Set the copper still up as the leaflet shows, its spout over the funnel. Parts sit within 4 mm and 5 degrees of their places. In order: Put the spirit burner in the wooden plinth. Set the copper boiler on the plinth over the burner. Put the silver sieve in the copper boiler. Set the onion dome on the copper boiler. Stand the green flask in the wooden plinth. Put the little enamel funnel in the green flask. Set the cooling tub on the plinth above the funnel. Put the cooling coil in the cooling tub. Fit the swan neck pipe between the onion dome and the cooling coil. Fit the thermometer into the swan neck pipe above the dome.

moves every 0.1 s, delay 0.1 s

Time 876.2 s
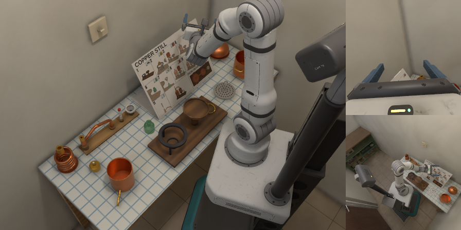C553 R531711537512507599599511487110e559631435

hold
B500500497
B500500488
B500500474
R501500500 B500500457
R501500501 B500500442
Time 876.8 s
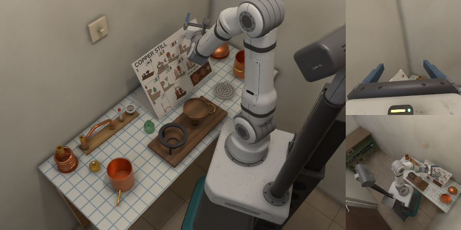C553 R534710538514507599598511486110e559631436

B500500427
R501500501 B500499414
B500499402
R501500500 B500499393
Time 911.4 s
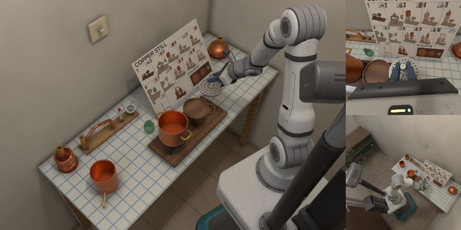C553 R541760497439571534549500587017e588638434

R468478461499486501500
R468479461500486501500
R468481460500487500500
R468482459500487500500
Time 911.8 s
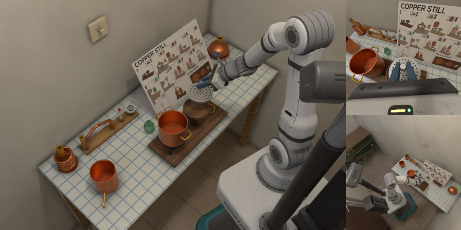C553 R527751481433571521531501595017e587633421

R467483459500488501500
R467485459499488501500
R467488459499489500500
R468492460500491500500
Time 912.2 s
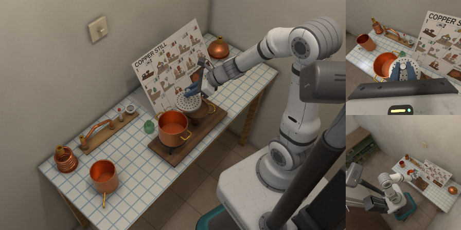C553 R513744463431571509514501599017e587631410

R471498464500493501500
R475504469500494501500
R483511479
R490515488
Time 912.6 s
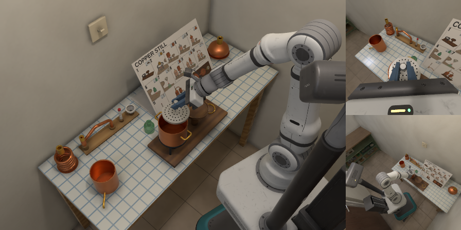C553 R502744449430571503504500600017e586630406

R496511495
hold
hold
hold
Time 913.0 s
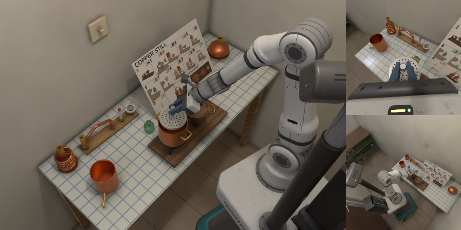C553 R500748447430571502504500600017e582631408

hold
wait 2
R499499501
hold
hold
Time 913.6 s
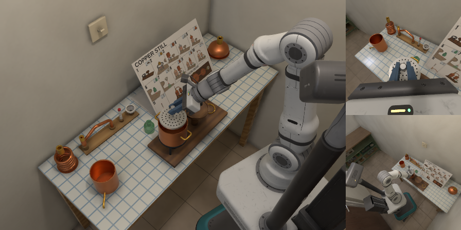C553 R500748447430571502504500600017e582631408

hold
R500506500
R500514500499500500500
R500522500
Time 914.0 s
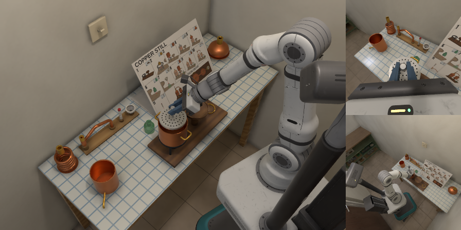C553 R500750447430571502504501600017e581631409

R501525500
R501528500
R500528500
R500528500
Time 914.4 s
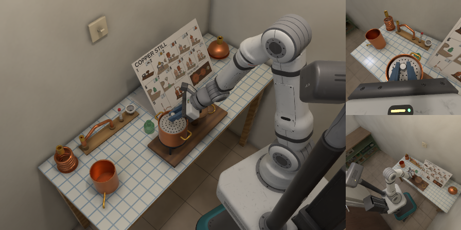C553 R500761447430571502504501600017e573635417

R500525500
R500522500
R500519500
R500514500
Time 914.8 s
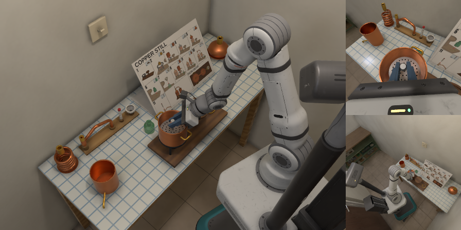C553 R500771447430571502504501600017e563640425

R501510500
R501505500
hold
hold
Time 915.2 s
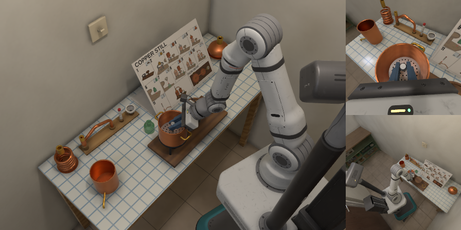C553 R500775447430571502504501600017e560643429

R500501500500500499510
hold
hold
hold
hold
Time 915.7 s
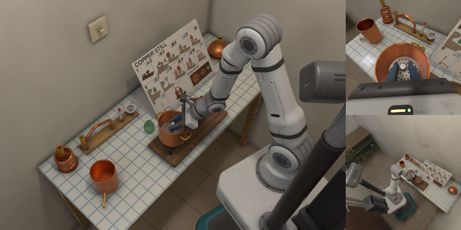C553 R500775447430572502504501600027e559644429

hold
R505488499
R510475500
R515463503
R518459510500501501500
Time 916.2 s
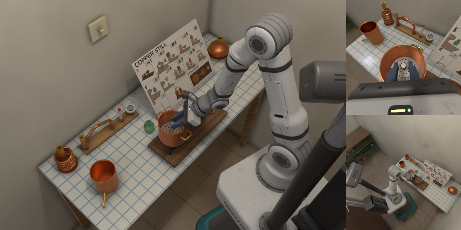C553 R502770447430572502504501600027e565640425

R521465524500503501500
R523474538500505501531
R523483548500507501500
R524489551501508501500
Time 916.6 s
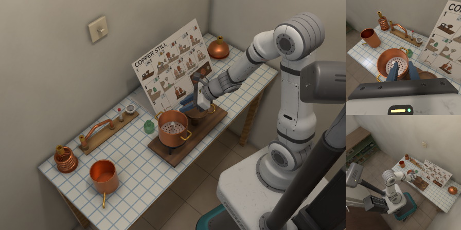C553 R511756457429570505508501600027e580633417

R524495551501509501500
R524498552501510501500
R523500553501511501500
R523502553502512501500
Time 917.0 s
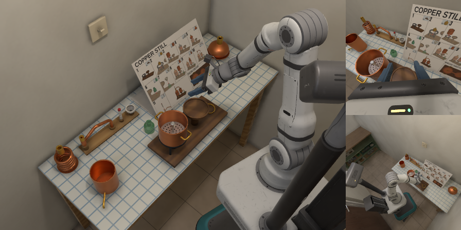C553 R521753478429569515521501598058e584634423

R523503554502512502500
R523504554502512502500
R523506553502513502500
R522507553501513502500
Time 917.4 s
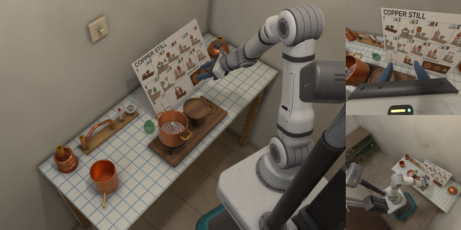C553 R532754504431567530539499592058e586638434

R522507553501513502500
R522508553502513502500
R522509553502513502500
R522510553502513502500
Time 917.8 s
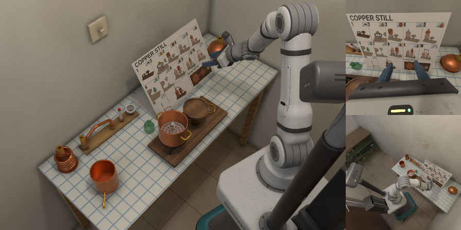C553 R541757524435564541554499584058e588644446

R522511553501513501500
R521511552501513501500
R520511552502512502500
R521513552502512502500
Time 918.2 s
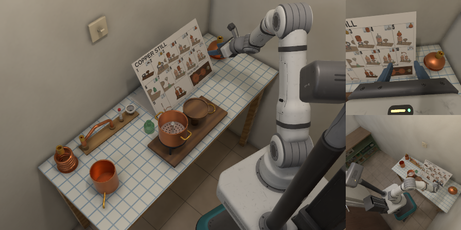C553 R551762549444562555570500572058e590652457

R520514552501511502500
R519515552501510501500
R519517551502509501500
R518518550502509501500
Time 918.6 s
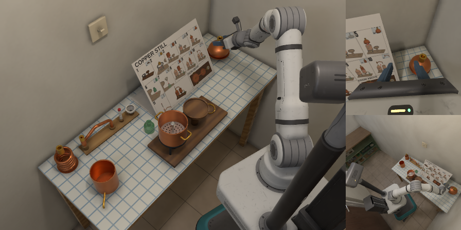C553 R559768569450560563579501562058e592664469

R514519546501507501500
R511521541501506501500
R506522532
R502521522
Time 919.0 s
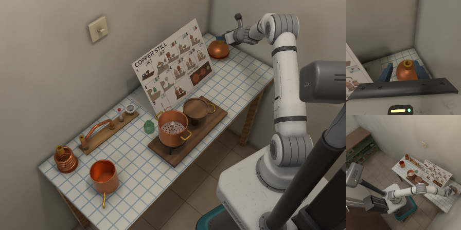C553 R566777590457558569585501553058e594679480

R499512511
R499504504500501500500
R499499500
hold
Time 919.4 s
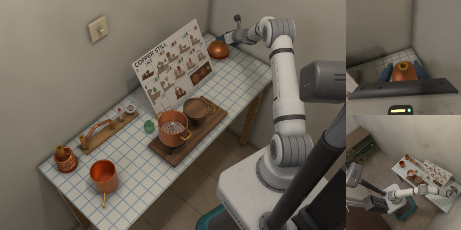C553 R566782595457558569586501552058e594686484

hold
hold
R497507503
R496514506
R495519508
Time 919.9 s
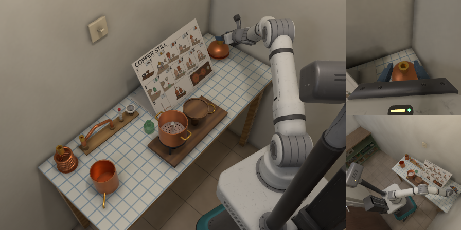C553 R566783595457558570586501552058e594687484

R495518508500500500485
R496516507
R497512506
R498507503
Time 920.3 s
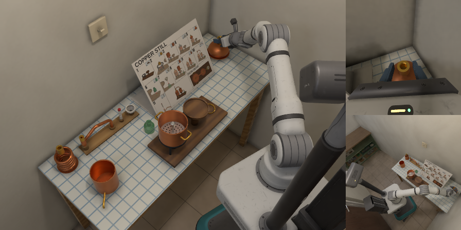C553 R564791598457558569586501552046e592695487

hold
hold
R501499500500500500482
hold
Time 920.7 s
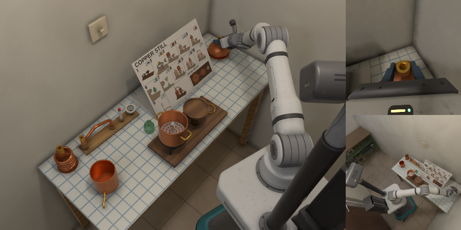C553 R563792599457558569586501552043e592697488

hold
R500500499
hold
hold
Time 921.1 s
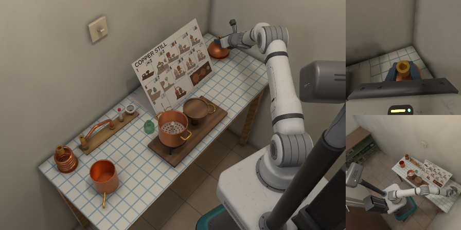C553 R563792599457558570586501552031e592697488

hold
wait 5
R500491499
R500481499
R500469498500499501500
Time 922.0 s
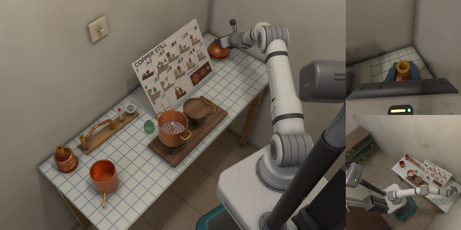C553 R563791599457558569586501552031e592696488

R500462494500498500500
R499456488500496500500
R498452482501495500500
R497452475501493500500
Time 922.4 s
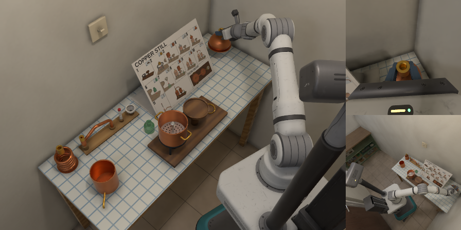C553 R563774595455558568583501555031e593685483

R496455469500492500500
R494458464500491500500
R493462460500491500500
R492466456500490500500
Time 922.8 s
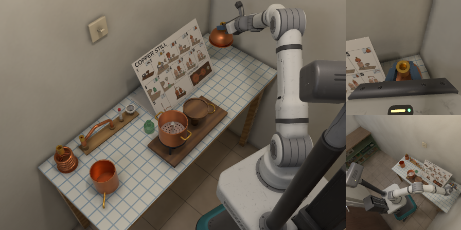C553 R561756582447558562577501564031e594668473

R491469453500489501500
R490472451500489501500
R489475450500489500500
R487478449500488500500
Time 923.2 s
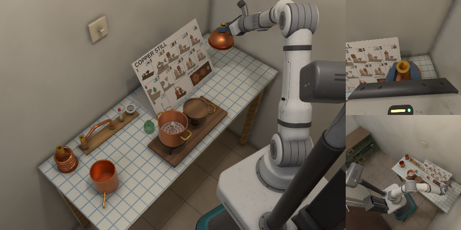C553 R557744562438558554566501575031e596653459

R486480448500487500500
R486482447500487500500
R485484446500487500500
R484486446501487500500
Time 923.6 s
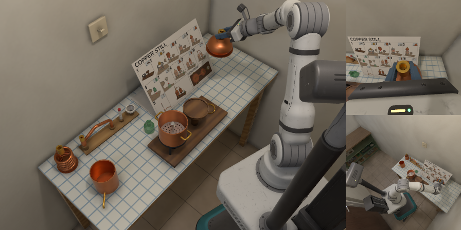C553 R552736540430558542552501585031e596643445

R483487447501487500500
R482488447500487500500
R481489446500487501500
R480491446500487501500
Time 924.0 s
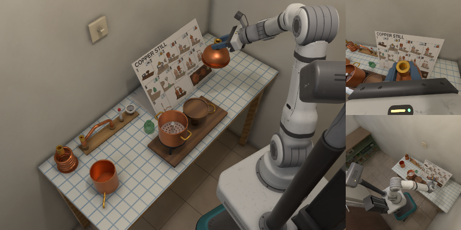C553 R544730518424558529536501593031e595636432

R479492447500488500500
R478494447500488500500
R477495448500488500500
R475496449500488500500
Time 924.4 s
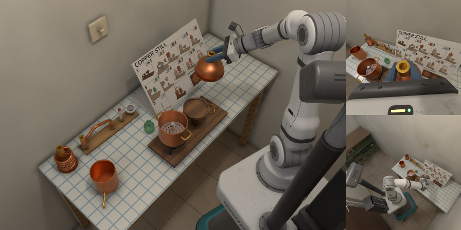C553 R536728495420558516520500598031e594632419

R474497449500488500500
R472498450500489500500
R471499452500490501500
R469502453500490501500
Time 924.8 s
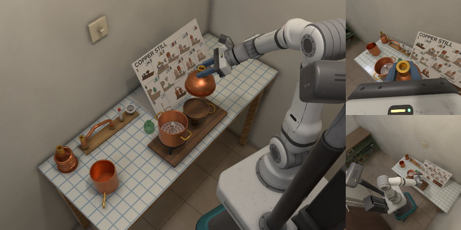C553 R524727474419558503504500600031e593630408

R468504454500491500500
R466507458500492500500
R465510462500493501500
R467516469499494500500
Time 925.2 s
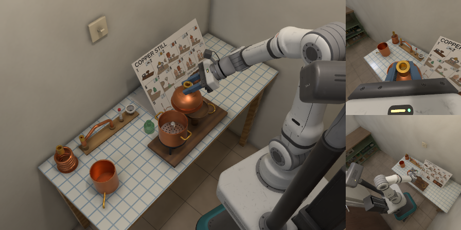C553 R510729455419558493491500600031e592629403

R471520476499496500500
R480522485
R489522493500499500500
R496514498
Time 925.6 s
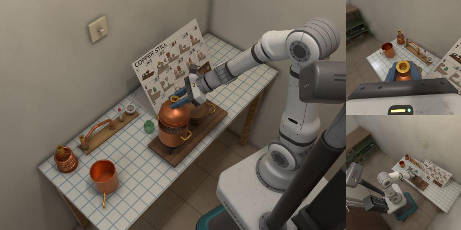C553 R500738446419558489487501599031e586631408

hold
hold
hold
R500500500
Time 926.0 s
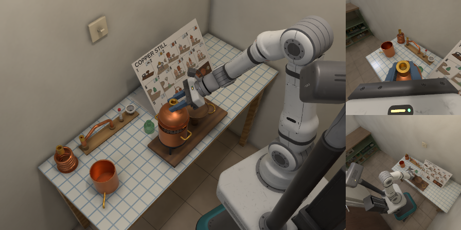C553 R499740446419558488486501599031e583631411

hold
R500503500
R499508500
R499512500
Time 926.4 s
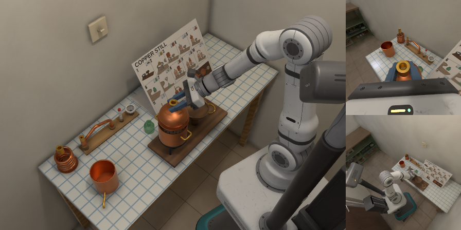C553 R499742446419558488486501599031e582632411

R499513500
R500512500
R500509500
R500505500
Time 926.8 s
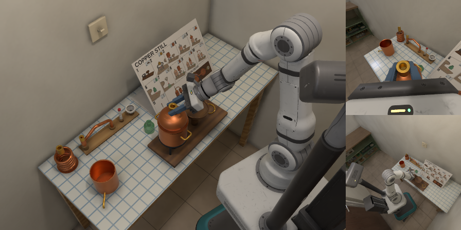C553 R499747446419558488486501599031e578633416

hold
hold
R500501500500500500515
hold
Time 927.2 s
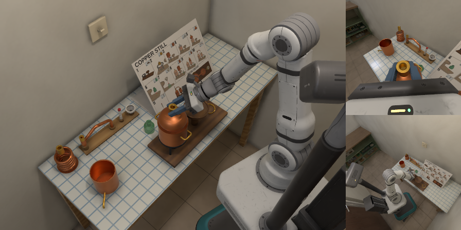C553 R499748446419558488486500599031e577634417

hold
hold
hold
hold
R506489501
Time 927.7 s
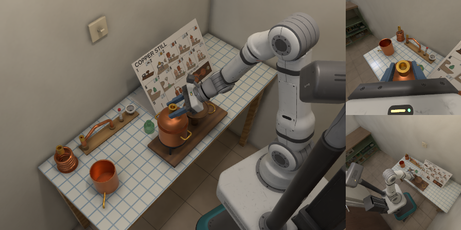C553 R499748446419558488486500599046e577634417

R512477501
R515465502502500502500
R513459503504500503500
R505453507508500505500
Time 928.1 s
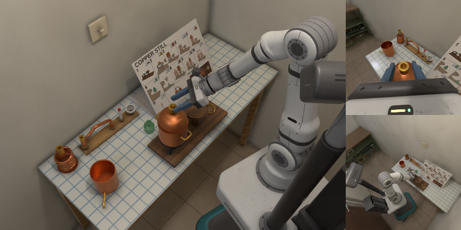C553 R503737447418557489486498599046e585631410

R496450511512498507506
R485453517513496508500
R476461523511495507500
R467473528509494505500
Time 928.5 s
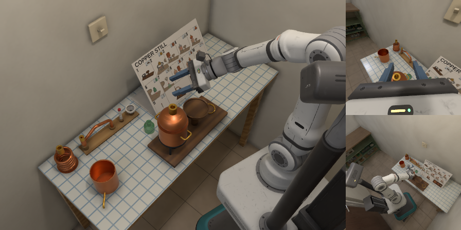C553 R500718453413550495483481597052e594629398

R462485531507494503500
R460498532505493501500
R461508531504493500500
R463517530503493499500
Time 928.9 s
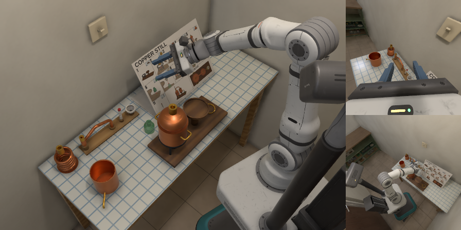C553 R484713466413548491474471592052e585631409

R465524528503493499500
R468531527502494498500
R471536524502494497500
R475540521501494497500
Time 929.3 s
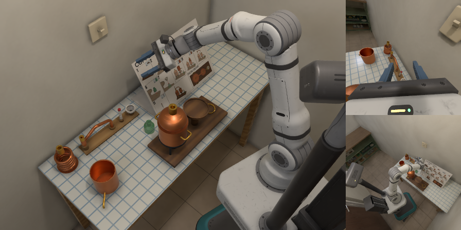C553 R470724478415551484464469588052e570639427

R479544518501494497500
R485547515500494496500
R491550510499495495500
R498552505497495495500
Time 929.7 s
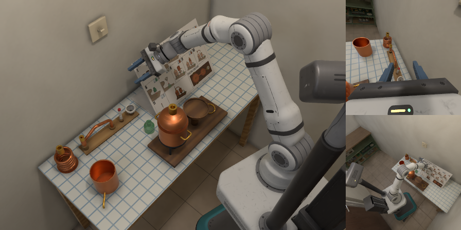C553 R462743485420556476454471584052e557651441

R504552500496496494500
R512550494496496494500
R519547488495496493500
R525544482493497492500
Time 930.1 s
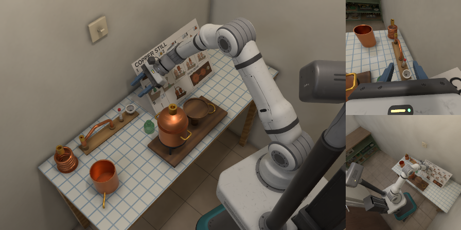C553 R463763485426560469448479583052e550663451

R528541478493498492500
R527536476493498493500
R522532477493498494500
R513528481494498495500
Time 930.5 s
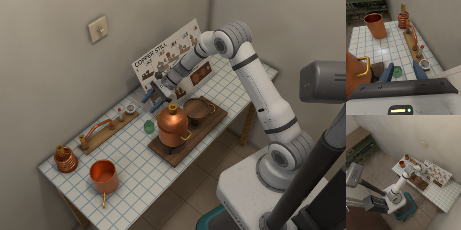C553 R476782475435564459443495582052e548668456

R505524486496498497500
R501514492
hold
R500500500500500499500
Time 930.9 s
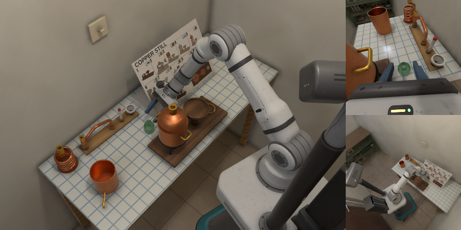C553 R478790470438564454441501581052e545674458

hold
hold
R497510497
R493519494500500501485
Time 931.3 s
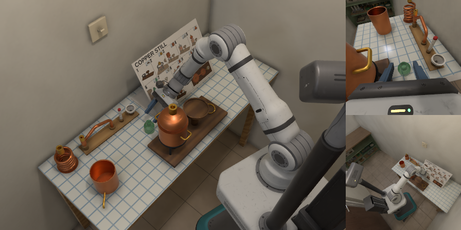C553 R478791470439564454441501581052e545674458

R491522493
R493518495
R496510497
hold
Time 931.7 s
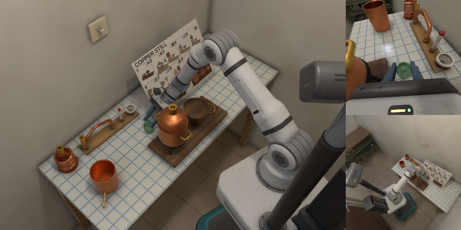C553 R474799467438564454441501581037e541680459

hold
R501499500500500500484
hold
hold
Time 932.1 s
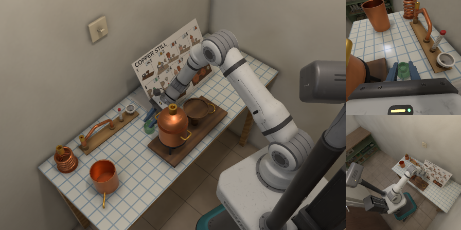C553 R474799467438564454441501581026e540681459

hold
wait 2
R502493502
R504485504
R508482508
